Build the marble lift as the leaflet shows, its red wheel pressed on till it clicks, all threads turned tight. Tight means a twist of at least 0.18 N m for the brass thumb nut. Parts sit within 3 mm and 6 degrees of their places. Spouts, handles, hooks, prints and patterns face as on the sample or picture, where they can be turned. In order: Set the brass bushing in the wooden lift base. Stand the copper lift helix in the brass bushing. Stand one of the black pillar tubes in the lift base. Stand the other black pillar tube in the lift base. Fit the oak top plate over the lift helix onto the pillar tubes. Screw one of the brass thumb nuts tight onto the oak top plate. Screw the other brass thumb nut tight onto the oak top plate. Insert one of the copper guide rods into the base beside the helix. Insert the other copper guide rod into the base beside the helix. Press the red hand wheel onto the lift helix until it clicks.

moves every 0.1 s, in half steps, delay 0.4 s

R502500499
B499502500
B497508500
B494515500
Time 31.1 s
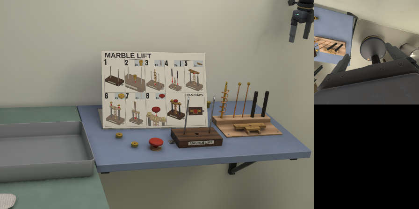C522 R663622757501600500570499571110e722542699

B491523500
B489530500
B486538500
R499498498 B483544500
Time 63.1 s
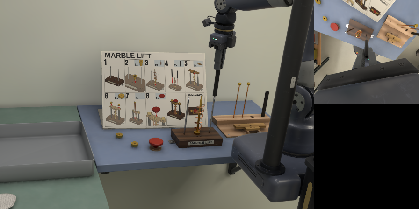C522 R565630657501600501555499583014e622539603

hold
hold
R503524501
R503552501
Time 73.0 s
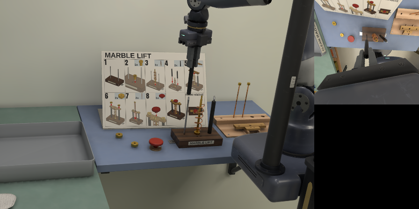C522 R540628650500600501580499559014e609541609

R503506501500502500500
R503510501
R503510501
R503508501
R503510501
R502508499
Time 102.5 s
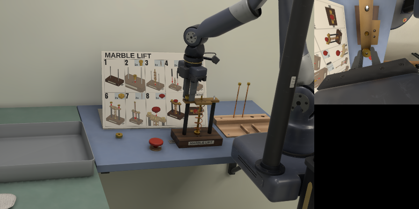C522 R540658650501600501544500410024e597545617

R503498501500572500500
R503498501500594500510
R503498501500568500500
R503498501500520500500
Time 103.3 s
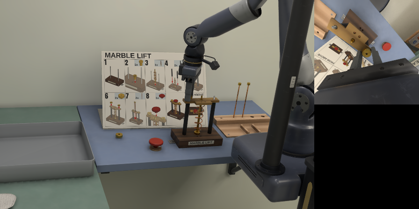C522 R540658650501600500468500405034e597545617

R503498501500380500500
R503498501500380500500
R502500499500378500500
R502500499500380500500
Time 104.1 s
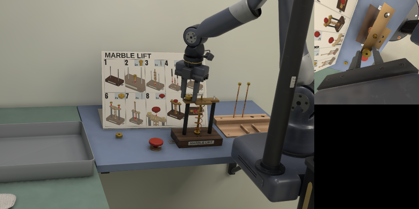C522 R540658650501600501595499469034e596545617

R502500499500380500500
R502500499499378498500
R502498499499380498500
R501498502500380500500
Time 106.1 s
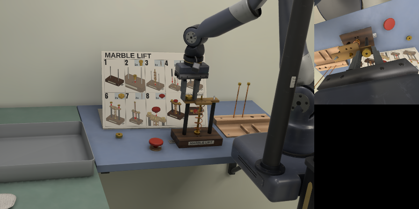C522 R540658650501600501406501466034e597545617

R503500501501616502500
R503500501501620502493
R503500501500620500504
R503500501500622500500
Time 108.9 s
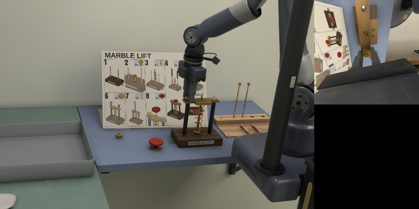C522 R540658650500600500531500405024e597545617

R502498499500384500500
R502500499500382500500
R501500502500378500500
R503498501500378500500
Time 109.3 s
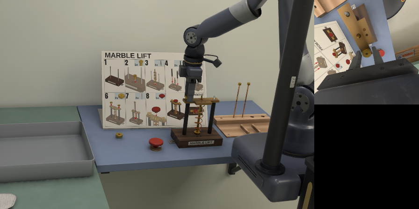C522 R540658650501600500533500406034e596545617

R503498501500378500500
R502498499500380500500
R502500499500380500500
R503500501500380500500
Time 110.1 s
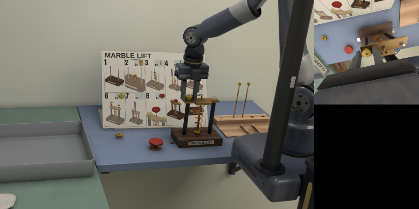C522 R540658650501600501578499563034e596545617

R503500501500378500500
R502500499500378500500
R502498499500378500500
R503498501500380500500
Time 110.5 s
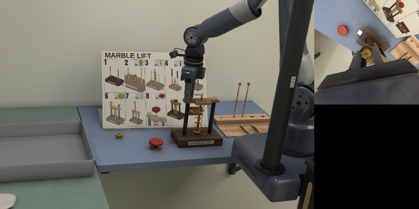C522 R540658650500600501501499600034e597545617

R503498501500380500500
R502500499502380499500
R502500499502380499500
R503498501500386500500
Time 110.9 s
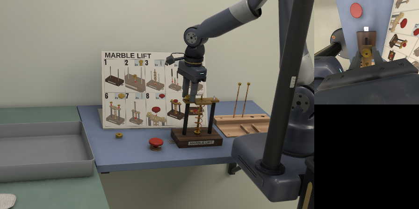C522 R540658650500600501430500571034e597545617

R503498501500430500500
R503498501500474500500
R502500499
hold
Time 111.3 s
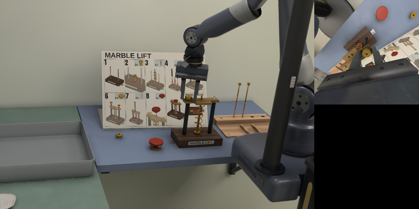C522 R540658650501600501402501480034e597545617

R502498499500502500485
R503498501
R501498502500512500500
R503500501500552500500
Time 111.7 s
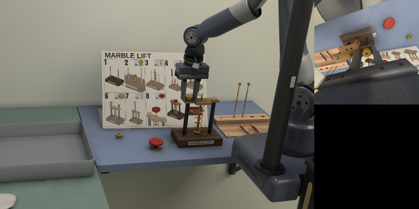C522 R540658650501600501405501469034e596545617

R503500501501596502500
R503500501501616502493
R503500501500618500504
R503500501500620500500
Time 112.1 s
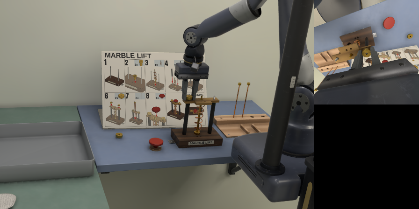C522 R540658650501600501401501486024e596545617

R503500501501622502500
R503500501501620502500
R503500501501620502500
R503500501501620502500
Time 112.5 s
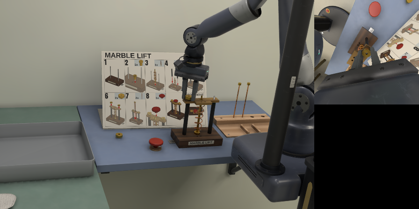C522 R540658650501600501426500567024e596545617

R503500501501618502500
R503500501500620500500
R503500501500622500500
R503500501500620500500
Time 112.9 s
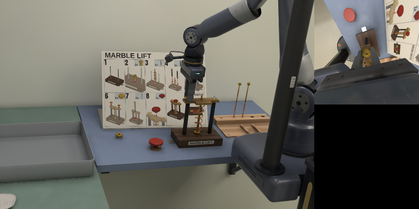C522 R540658650501600501495499600024e596545617

R503500501500620500500
R503500501500620500500
R503500501500622500500
R503500501500622500500
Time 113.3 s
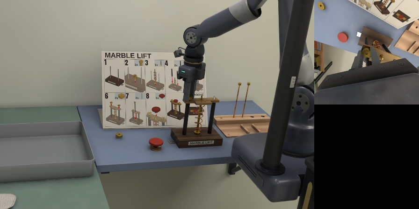C522 R540658650501600500582499558024e596545617

R503500501500616500500
R503500501500588500500
R503500501500558500500
R503500501500542500500
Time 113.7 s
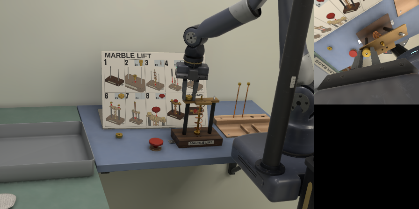C522 R540658650501600500596500472024e596545617

R503500501500540500500
R503500501500540500500
R503500501500544500500
R503500501500572500500
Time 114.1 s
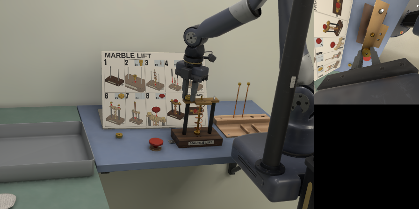C522 R540658650501600500573500431024e596545617

R503500501500596500510
R503500501500568500500
R503500501500520500500
R502498499500456500500
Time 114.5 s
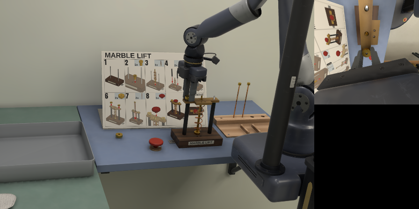C522 R540658650500600500545500411024e596545617

R502498499500406500500
R500498500500384500500
R501498502500380500500
R503500501500380500500
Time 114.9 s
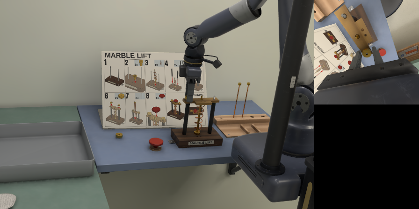C522 R540659650501600500521500402034e596545617

R503500501500380500500
R502498499500382500500
R502498499500378500500
R502498499500380500500
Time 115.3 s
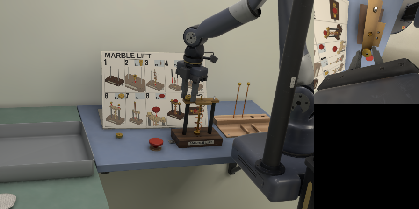C522 R540659650501600501583500444034e596545617

R503500501500378500500
R503500501500380500500
R503498501500380500500
R502498499500380500500
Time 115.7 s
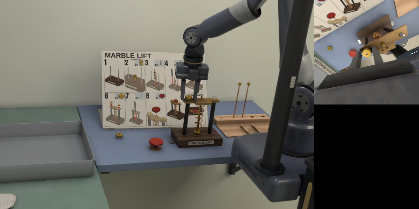C522 R540659650501600501595499530034e596545617

R502498499500382500500
R502500499500378500500
R503500501500380500500
R503500501500380500500
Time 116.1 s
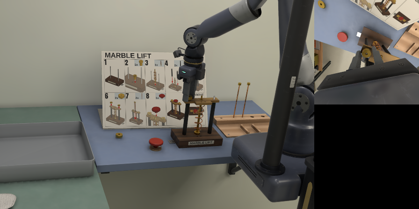C522 R540658650500600501526499597034e596545617

R503498501500380500500
R502498499502380499500
R502498499502380499500
R502500499500380500500
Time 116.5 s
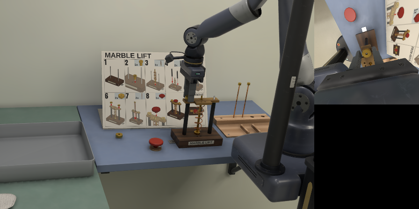C522 R540659650500600501440500580034e596545617

R503500501500388500500
R503500501500428500500
hold
hold
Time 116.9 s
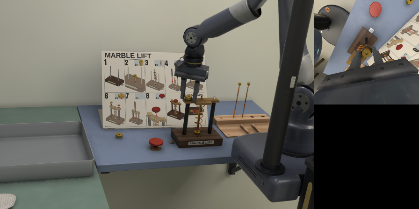C522 R540658650501600501401501515034e596545617

R503498501500500500500
hold
hold
R502498499500502500485
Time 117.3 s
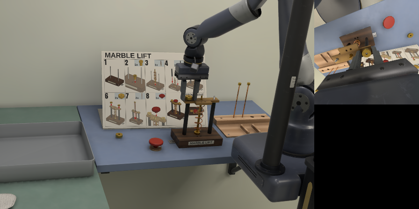C522 R540659650501600501404501472034e596545617

R502498499500512500500
R502500499500552500500
R503500501501594502500
R503500501501612502500
R503500501500618500493
R503500501500620500504
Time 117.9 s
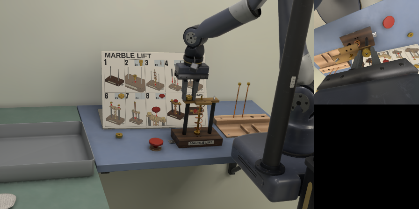C522 R540659650501600501402501480024e596545617

R503500501500618500500
R503500501501620502500
R503500501501620502500
R503500501501620502500
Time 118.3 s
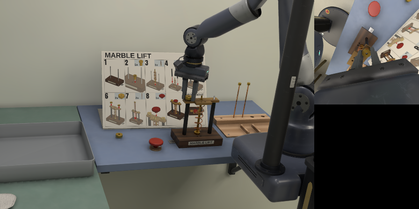C522 R540659650501600501426500568024e596545617

R503500501501618502500
R503500501501618502500
R501500502501618502500
R501500502500618500500
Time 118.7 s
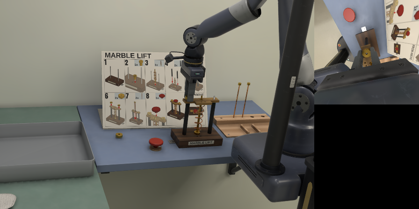C522 R540659650501600501496499600024e596545617

R503500501500618500500
R503500501500620500500
R503500501500618500500
R503500501500618500500
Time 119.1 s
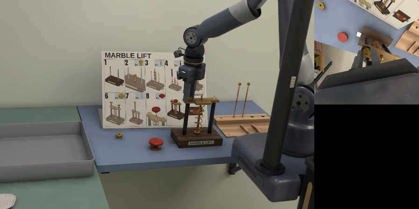C522 R540659650501600500574499567024e596545617

R503500501500618500500
R503500501500618500500
R503500501500618500500
R503500501500620500500
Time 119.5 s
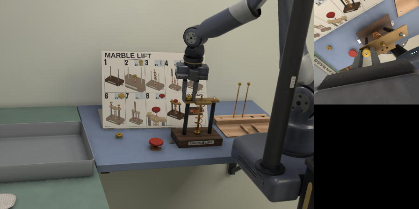C522 R540659650501600500599499486024e596545617

R503500501500620500500
R503500501500620500500
R503500501500610500500
R503500501500570500500
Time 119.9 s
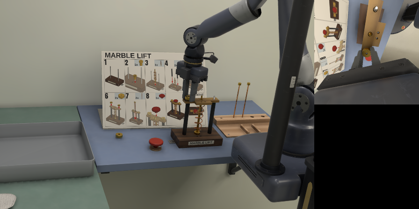C522 R540659650500600500552500415024e596545617

hold
R503498501500500500500
hold
hold
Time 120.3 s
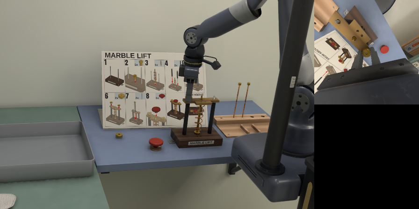C522 R540659650500600500473501404024e596545617

hold
hold
R503498501500500500510
hold
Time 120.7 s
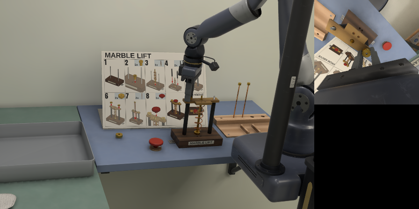C522 R540659650500600500470500405024e596545617

R503498501500496500500
R502500499500464500500
R502500499500428500500
R502500499500410500500
R502498499500406500500
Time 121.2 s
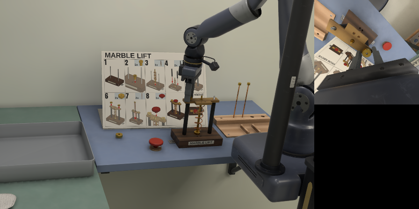C522 R540659650500600500471501404034e596545617

R502498499500406500500
R503498501500414500500
R503500501498444501500
hold
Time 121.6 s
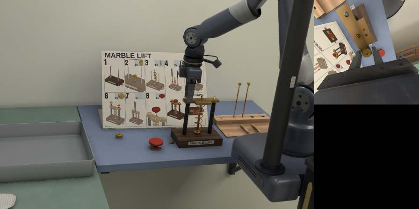C522 R540659650501600500539500408034e596545617

R501498502501498502500
hold
R502498499
R503500498500500500485
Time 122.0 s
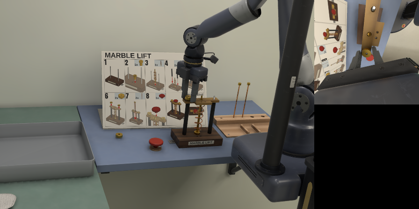C522 R540659650500600500567500426034e596546617

R502500499500502500500
R503500501500510500500
R503498501500542500500
R502498499500496500500
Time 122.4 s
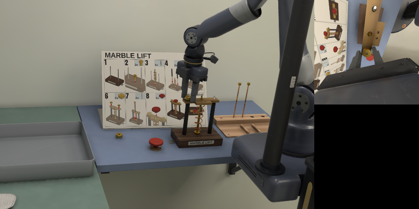C522 R540659650500600501567500426031e596545617

R502498499500472500493
R502500499500486500504
hold
hold
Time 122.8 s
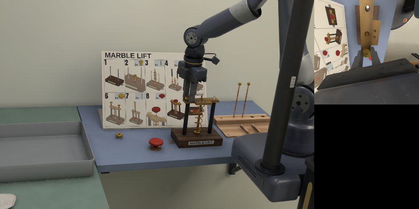C522 R540659650500600501561500421024e596545617

R503500501500512500500
R503498501500522500500
hold
R502498499500508500500
hold
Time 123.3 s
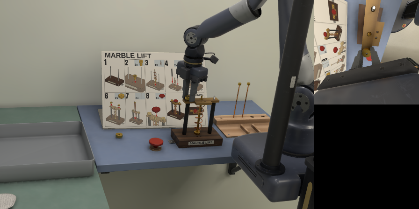C522 R540659650500600501562500422024e596545617

hold
R502498499500502500510
hold
hold
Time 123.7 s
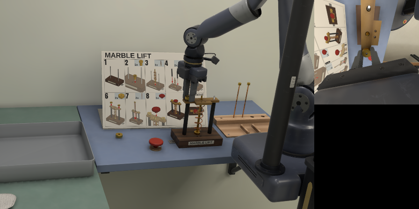C522 R540659650500600501558500419024e596545617

R503500501
hold
hold
hold
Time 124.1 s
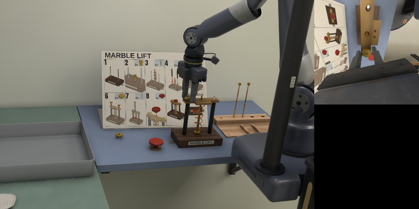C522 R540659650501600501558500418034e596545617

R500476500500494500508
R497456499500488500500
R487458498501476502500
R474474499500466500500
R453494499500454500500
R440510500500444500500
R436522497498440501500
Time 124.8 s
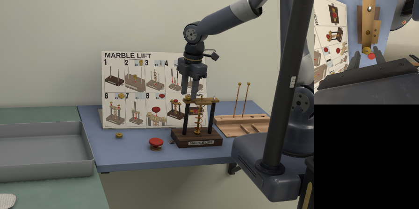C522 R539652650500600501565501424042e599544615

R438528496498440501500
R438532496500438500500
R439534498500438500500
R441536497501440502500
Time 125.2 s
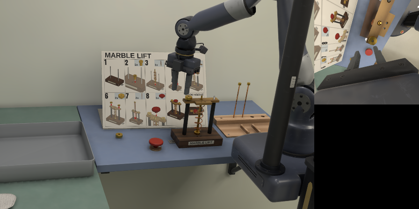C522 R529653650500600501586500450042e590548617

R441538497501438502500
R443538498500438500500
R443538498498440501500
R443540498499440503500
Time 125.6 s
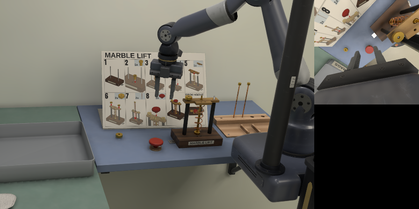C522 R515660649501600500600499494042e578555620

R443542498501438502500
R445544497501438502500
R447546496500438500500
R451546498500440500500
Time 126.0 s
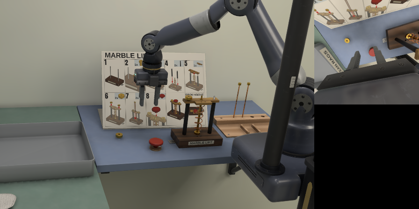C522 R500670649501600500590499544042e566565623

R453548499501440502500
R458556499501438502500
R466558496500442500500
R480554497498456501500
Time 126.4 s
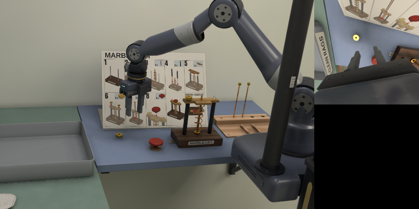C522 R490679648501600500566499575042e556576624

R493544499499470503500
R500524500
hold
R502498499500500500500
